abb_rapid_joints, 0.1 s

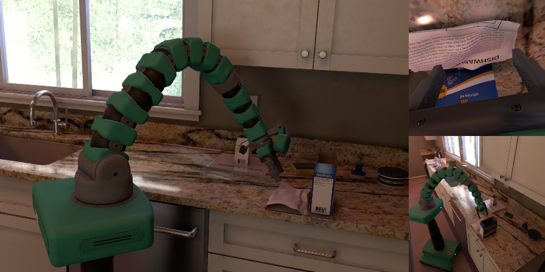R joints -9 15 -6 23 -36 10 90, 673 36 83, 38 -34 -86, 66 75 0, 90. Torso joints 422. Camera -260 -1191 619, 44 86 -26, 89 -45 3
MoveAbsJ [-8.6,14.9,-6.5,23.3,-35.8,10.3,89.9], vmax, fine, tool0;
g_MoveTo 89.6;
Set_torso [421.7];

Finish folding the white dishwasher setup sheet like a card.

MoveAbsJ [-7.8,15.2,-7.8,23.0,-35.2,10.5,92.4], vmax, fine, tool0;
